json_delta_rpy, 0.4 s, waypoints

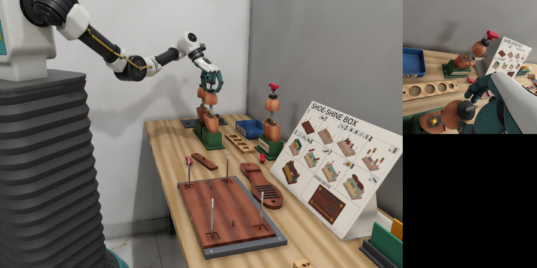R 574 -387 258, -1 0 -100, 7 -100 0, 41, tips 15 19 124, 24 75 125, 6 75 125, -10 41 65, -22 39 59. Base. Camera -636 -1089 536, 80 50 -33, 53 -85 -1

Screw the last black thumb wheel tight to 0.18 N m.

{"arm": {"position": {"x": -0.4, "y": -0.6, "z": 0.6}, "rotation": {"roll": -0.1, "pitch": -0.3, "yaw": 49.7}, "thumb": {"thumb_x": 0.1, "thumb_y": -0.8, "thumb_z": 0.0}, "index": {"index_x": -0.1, "index_y": 0.4, "index_z": -0.1}, "middle": {"middle_x": 0.0, "middle_y": 0.1, "middle_z": 0.0}, "ring": {"ring_x": 0.0, "ring_y": -1.0, "ring_z": 1.0}, "little": {"little_x": 0.3, "little_y": 0.1, "little_z": -0.1}}, "base": {"forward": -0.2, "left": 0.0, "turn_left": 0.0}}
